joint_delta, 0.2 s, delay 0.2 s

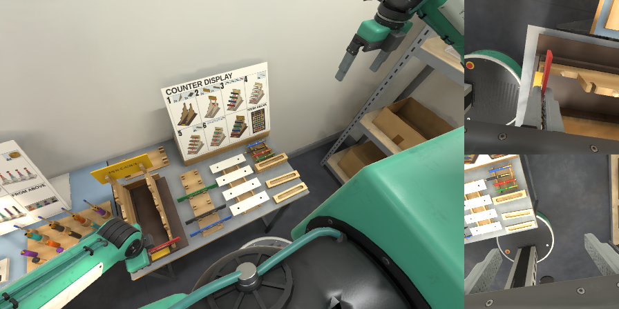R joints 73 53 -53 128 -83 115 -107, 437 -244 1254, 0 0 -100, 0 -100 0, 110. L joints 43 85 -95 121 53 -50 -36, 301 442 869, 0 0 -100, 100 6 0, 3. Torso joints 806. Base. Camera 120 272 1580, 49 -25 -83, -39 -92 5

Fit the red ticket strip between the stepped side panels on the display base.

L500494501493508497495497
